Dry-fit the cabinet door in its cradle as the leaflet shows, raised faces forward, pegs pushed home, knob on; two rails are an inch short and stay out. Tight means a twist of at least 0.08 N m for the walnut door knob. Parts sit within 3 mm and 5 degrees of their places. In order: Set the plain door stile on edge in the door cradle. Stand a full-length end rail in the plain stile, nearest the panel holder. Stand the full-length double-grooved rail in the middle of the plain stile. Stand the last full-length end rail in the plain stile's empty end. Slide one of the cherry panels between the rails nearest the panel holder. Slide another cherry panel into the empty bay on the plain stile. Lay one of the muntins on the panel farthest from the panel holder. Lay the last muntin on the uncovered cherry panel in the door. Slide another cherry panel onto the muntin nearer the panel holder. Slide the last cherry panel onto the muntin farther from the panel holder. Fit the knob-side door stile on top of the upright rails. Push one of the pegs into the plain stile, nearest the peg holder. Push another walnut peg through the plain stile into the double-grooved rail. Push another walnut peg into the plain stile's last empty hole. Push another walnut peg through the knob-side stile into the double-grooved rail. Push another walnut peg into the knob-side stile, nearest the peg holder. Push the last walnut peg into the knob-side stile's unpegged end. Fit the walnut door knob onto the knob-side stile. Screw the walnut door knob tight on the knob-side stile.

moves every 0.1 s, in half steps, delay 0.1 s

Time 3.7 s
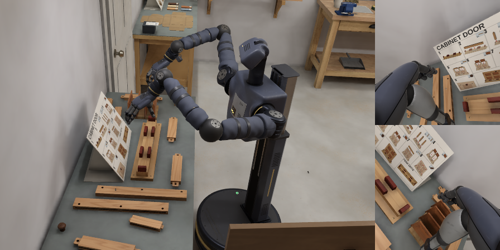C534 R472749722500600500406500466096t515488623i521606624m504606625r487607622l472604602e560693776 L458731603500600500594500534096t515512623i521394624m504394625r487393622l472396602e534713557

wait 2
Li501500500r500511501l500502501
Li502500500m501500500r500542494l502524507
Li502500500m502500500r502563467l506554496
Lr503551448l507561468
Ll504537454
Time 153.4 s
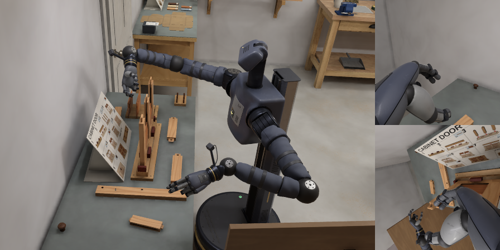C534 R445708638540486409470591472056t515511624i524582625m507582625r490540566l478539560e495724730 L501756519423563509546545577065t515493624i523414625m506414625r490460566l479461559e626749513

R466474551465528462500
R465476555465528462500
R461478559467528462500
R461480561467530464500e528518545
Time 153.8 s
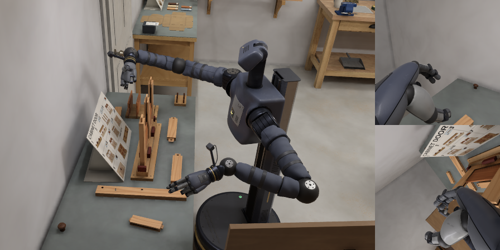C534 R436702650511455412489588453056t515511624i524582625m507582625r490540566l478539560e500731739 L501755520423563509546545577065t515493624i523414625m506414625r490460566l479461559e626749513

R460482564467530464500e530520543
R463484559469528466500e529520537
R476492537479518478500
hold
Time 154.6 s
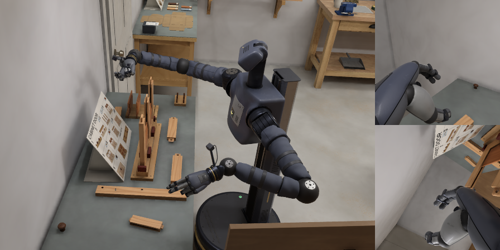C534 R427698662482437424498577437056t515511624i524582625m507582625r490540566l478539560e505735747 L501756519423563509546545577065t515493624i523414625m506414625r490460566l479461559e626749513

R483498528486512484500
R467498557470524468500
R462504569465526464500
R463512571463526464500
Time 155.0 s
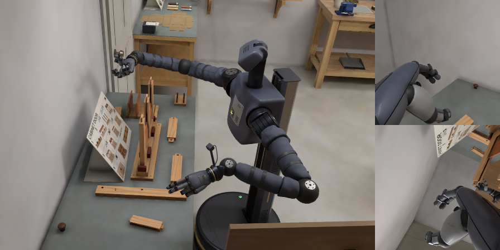C534 R420698672460431439502565424056t515511624i524582625m507582625r490540566l478539560e509738751 L501755520423563509546545577065t515493624i523414625m506414625r490460566l479461559e626749513

R463518571463528464500
R464526569463526464500
R465530571461524465500
R465532575459526465500
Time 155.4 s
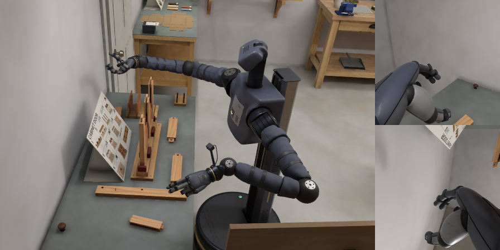C534 R411703689432434470501541409056t515511624i524582625m507582625r490540566l478539560e515743756 L501756519423563509546545577065t515493624i523414625m506414625r490460566l479461559e626749513

R465534573461526465500
R467534571461524465500
R470536568461524465500
R474544564461524465500
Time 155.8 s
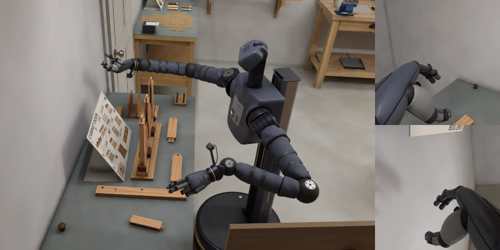C534 R402711706413451502490513401056t515511624i524582625m507582625r490540566l478539560e519747759 L501756519423563509546545577065t515493624i523414625m506414625r490460566l479461559e626749513

R478550561459524465500
R479554559459524465500
R485560554461522465500
R488564552459522465500
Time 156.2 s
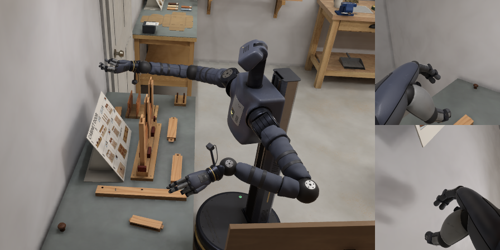C534 R397725720406482529473488404056t515511624i524582625m507582625r490540566l478539560e521751759 L501756519423563509546545577065t515493624i523414625m506414625r490460566l479461559e626749513

R492568549459524465500
R492570549459522465500
R492570549459522465500e499510496
R494572547459522465500e497510494
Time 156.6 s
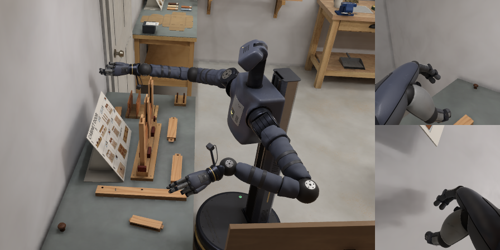C534 R396742732412519544452471417056t515511624i524582625m507582625r490540566l478539560e522754759 L501756519423563509546545577065t515493624i523414625m506414625r490460566l479461559e626749513

R495572543459522463500e493508491
R499570538461522465500e491504491
R502572532461522465500
R505572528459522465500
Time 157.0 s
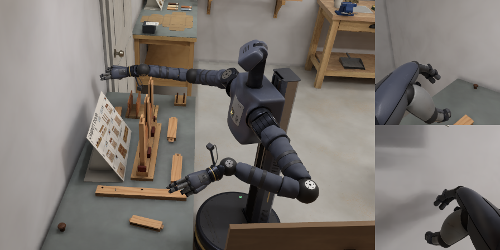C534 R396759741431555546430465438056t515511624i524582625m507582625r490540566l478539560e520756757 L501756520423563509546545577065t515493624i523414625m506414625r490460566l479461559e626749513

R511572521459524465500
R514572514461524463500
R517572508461522463500
R519572506461522465500
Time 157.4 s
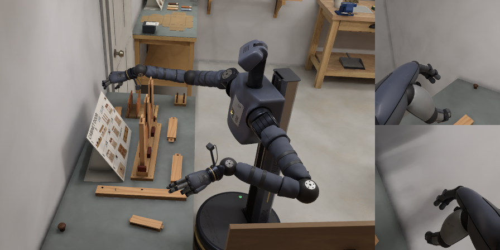C534 R400777744458584534412472462056t515511624i524582625m507582625r490540566l478539560e517757753 L501756519423563509546545577065t515493624i523414625m506414625r490460566l479461559e626749513

R519574508461524465500
R519574506461524465500
R519568504465520466500
R517560506470518470500
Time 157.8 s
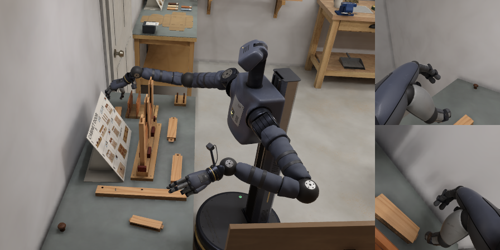C534 R405794744487598513402489483056t515511624i524582625m507582625r490540566l478539560e513759748 L501756520423563509546545577065t515493624i523414625m506414625r490460566l479461559e626749513

R513546504477514479500
R508532503484510486500
R504516501491506491500
hold
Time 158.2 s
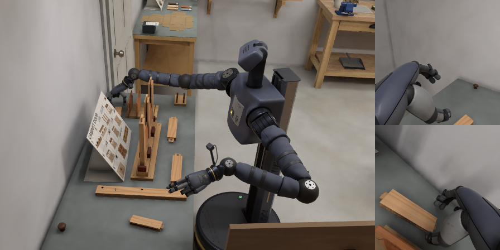C534 R408801744500600499400500492056t515511624i524582625m507582625r490540566l478539560e510759745 L501756520423563509546545577065t515493624i523414625m506414625r490460566l479461559e626749513

R500500500
hold
R500504502
R500524500502500502500
R498546500
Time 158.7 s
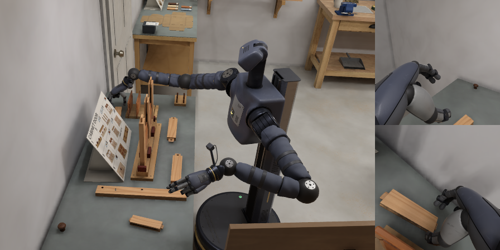C534 R408802745500600500400500493056t515511624i524582625m507582625r490540566l478539560e511760744 L501756519423563509546545577065t515493624i523414625m506414625r490460566l479461559e626749513

R498548500
R500536500
R502520500
hold
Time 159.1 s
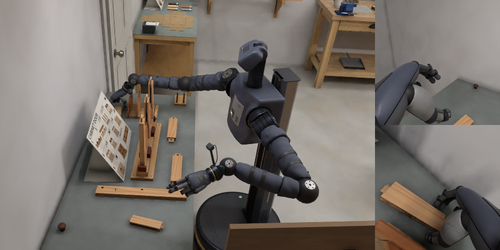C534 R407811744500600500400500492056t515511624i524582625m507582625r490540566l478539560e511762742 L501756520423563509546545577065t515493624i523414625m506414625r490460566l479461559e626749513

hold
hold
Rt500505500i500495500m500495500
hold
Rt500505500i500495500
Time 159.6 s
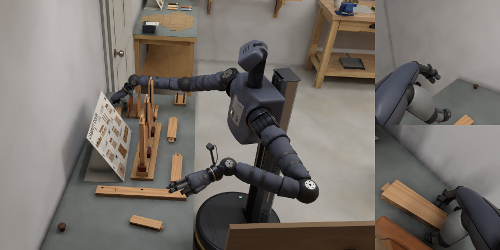C534 R407812745500600500400500492052t515513625i524580625m507580625r490540566l478539560e511762743 L501756519423563509546545577065t515493624i523414625m506414625r490460566l479461559e626749513

Rt500504500i500495500m500495500
Rt500504500i500495500
Rt500504500i500495500m500496500
Rt500504500i500496500m500496500
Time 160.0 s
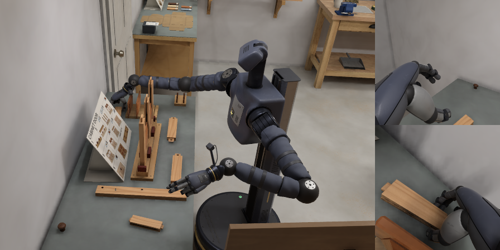C534 R408812745500600500400500492041t515518625i524574625m507574625r490540566l478539560e511762743 L501756519423563509546545577065t515493624i523414625m506414625r490460566l479461559e626749513

Rt500504500i500496500m500496500
Rt500500499i500501500m500496500
Rt501508498i499497499m500497499
Rt502526493i498488497m499490496r500501498l501501498
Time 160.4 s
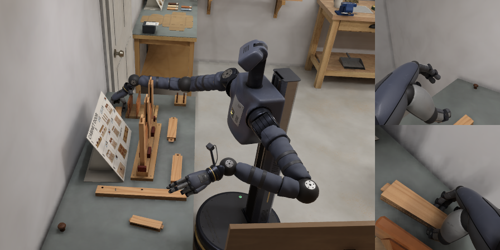C534 R407811745500600500400500493037t515519624i524572625m507571625r490540566l478539560e511762743 L501756519423563509546545577065t515493624i523414625m506414625r490460566l479461559e626749513

Rt504540485i498481495m499483493r500500497
Rt505543483i498479494m499480492l501501497
Rt505542482i498478493m499479491r500500497
Ri497478493r500500497l501500498
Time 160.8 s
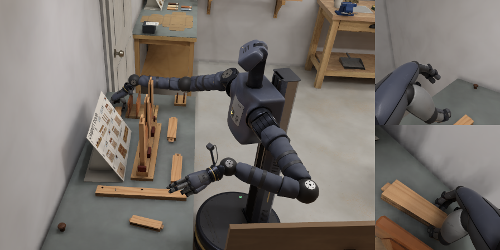C534 R408811745500600500400500492032t515524624i524570625m506570625r490540563l479540557e511762743 L501756519423563509546545577065t515493624i523414625m506414625r490460566l479461559e626749513

Rl500500498
Rr500500497l500500498
R500492500
R500474500r500501497l500501498
R498462500
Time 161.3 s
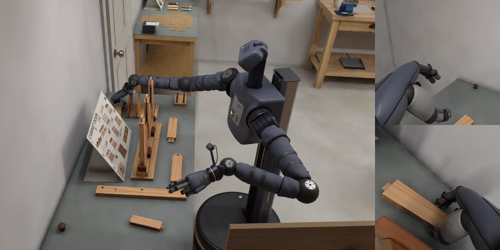C534 R408810745500600500400500492032t515524624i523571625m506570625r490540559l479540554e511762743 L501756520423563509546545577065t515493624i523414625m506414625r490460566l479461559e626749513

R500464500
R500476500r500501498l500501498
hold
R500498500
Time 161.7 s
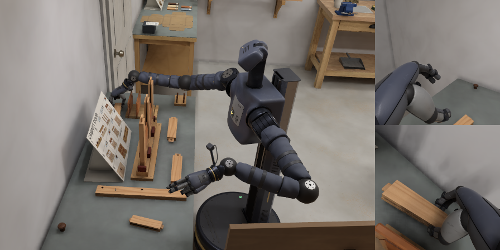C534 R407804745500600501400500493032t515524624i523571625m506570625r490541557l478541552e511760744 L501756519423563509546545577065t515493624i523414625m506414625r490460566l479461559e626749513

Rr500502499
hold
R500496500 L500496500
R500488500e501486504 L500488500e500488500
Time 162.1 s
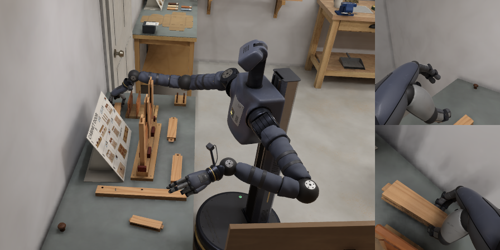C534 R407804745500600501400500492032t515524624i523571625m506570625r490543556l478542551e511760744 L501755519423563509546545577065t515493624i523414625m506414625r490460566l479461559e626749513

R500474500e502472504 L500476500e500476500
R502462500t504541483e500464502 L502464500e500466500
R502454500e500460500 L502456500e500462500
R500452500e500458500 L502452500e500458500
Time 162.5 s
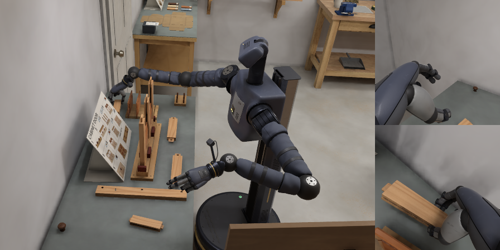C534 R408796745500600501400500492032t515524624i523570625m506570625r490543556l478542551e511753745 L501748520423563509546545577065t515493624i523414625m506414625r490460566l479461559e626742513

R500456500e500460500 L500456500e500458500
R500458500e500460500 L500458500e500460500
R500462500e500460500 L500462500e500460500
R500462500e500460500 L500462500e500460500
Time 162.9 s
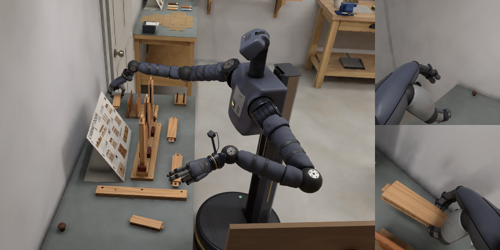C534 R407787745500600501400500492032t514524624i523570625m506570625r490543556l478542551e511743745 L501738520423563509546545577065t515493624i523414625m506414625r490460566l479461559e626733513

R500460500e500460500 L500460500e500462500
R500458500e500460500 L502458500e500462500
R500462500e502462500 L502464500e502462500
R500462500e502464500 L500464500e500462500
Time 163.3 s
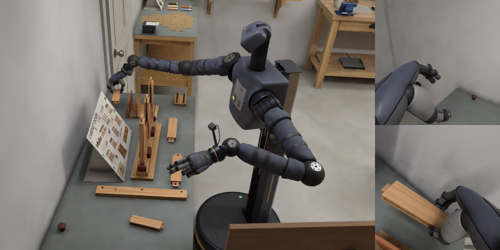C534 R407778745500600501400500492032t514524624i523570625m506570625r490543556l478542551e511735745 L501729520423563509546545577065t515493624i523414625m506414625r490460566l479461559e626724513

R502462500e502464500 L500464500e500464500
R502462498e502462500 L500462498e500462500
R500462500e500460500 L500460500e500460500
R500462500e500460500 L500462500e500460500
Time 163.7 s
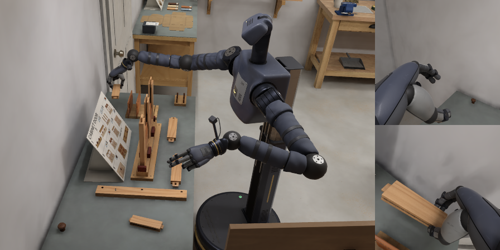C534 R407770745500600501400500492032t514524624i523570625m506570625r490543556l478542551e511726745 L500721519423563509546545577065t515493624i523414625m506414625r490460566l479461559e626716513

R500464500e500462500 L502466500e502462502
R500474500e502466498 L502474500e502466502
R500486500e500480498 L500486500e500480502
hold
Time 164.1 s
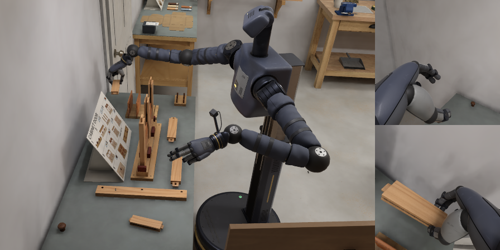C534 R407764745500600500400500493032t514524624i523570625m506570625r490543556l478542551e511719744 L501715520423563509546545577065t515493624i523414625m506414625r490460566l479461559e626709513

hold
hold
hold
R502494498500502502500 L499500504t500499500i500501500m500501500
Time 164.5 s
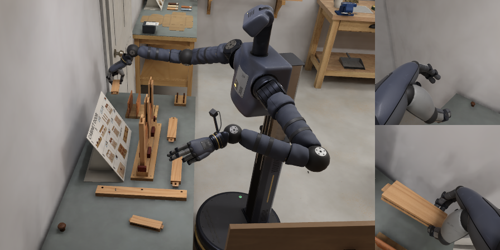C534 R407764745500600501400500492032t514524624i523570625m506570625r490543556l478542551e511720744 L500716519423563509546545577065t515493624i523414625m506414625r490460566l479461559e626709513

R508476485503504510500 L484516516506506501500t500490500i500509500m500509500
R516456468504506520500 L468534530514512500500t500494500i500503500m500503499
R524438453508508529500 L461546541516518502500t501480498i500509499m500509498r500500498l500500498
R531428442508508535500 L460548547517520504500t500496500i500505500m500505500r500500501l501500500
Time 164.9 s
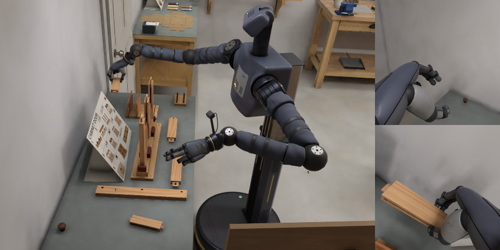C534 R410755739486599505401486497032t514524624i523570625m506570625r490543556l478542551e519722752 L494722526424561521552539576049t515484624i523420625m506420625r490460565l479461559e621705510

R537428441509506539500 L467540542513518504500t500498500m500504501r500500501l500500501e458466483
R538432447507506539500 L476530533506514503500t500495499i500504500m500503500r500500501l500500501
R533448460504504532500 L476528537504516503500t502478495i499510498m500509497r500500497l500500498e478538503
R528460470503502526500t504540483 L470526550503522506500t500502500i501500500m500501500r499500500l501500500
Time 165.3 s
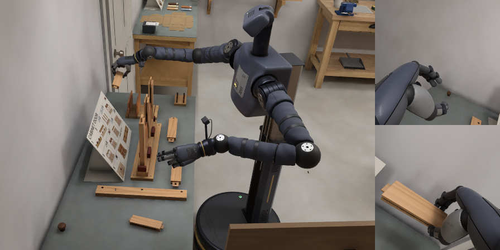C534 R417741728459591512409459500032t514524624i523570625m506570625r490543556l478542551e529723759 L488730535426557534560536571031t516473623i523428625m506427624r490460565l479461559e613705508

R527464472503502524500 L461518572499528506500i500497501r500500501l500500501
R530462470503502526500 L454506586495532505500t499514503
R544456462507504535500 L456488596490532503500
R556450453508504543500 L460472598486530502500
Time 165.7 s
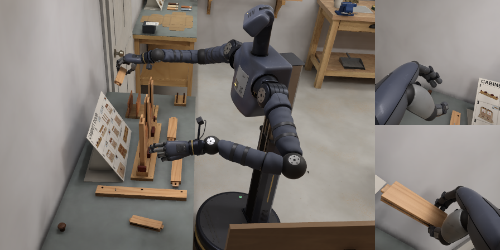C534 R424732721440579516420439500032t513524624i523570625m506570625r490543556l478542551e536727761 L478731554433556548573540555041t515481624i523425626m506425625r490460566l478461560e602717511

R565446443506502548500 L466458597484526498500
R567446439506500548500 L470450595481524496500
R566452433506502546500 L472448596479524495500
R561458428508504543500 L476448596479522495500
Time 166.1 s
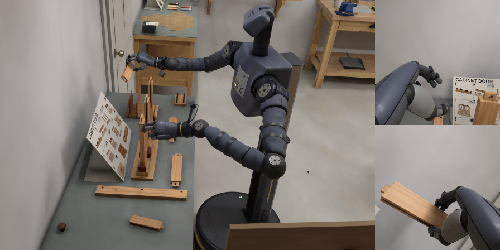C534 R438719708417552519447415497032t513524624i523570625m506570625r490543556l478542551e544740756 L471722575444565552583544534042t515482625i523425626m506425625r490460566l478461560e583718512

R559464424507504539500e517566441 L480448597477522495500e400480521
R560468420507502539500e512560438 L484448599477522495500e397472527
R560474416507504539500e511558430 L490446600475520495500
R558482414507506537500e509554424 L495446601473520495500
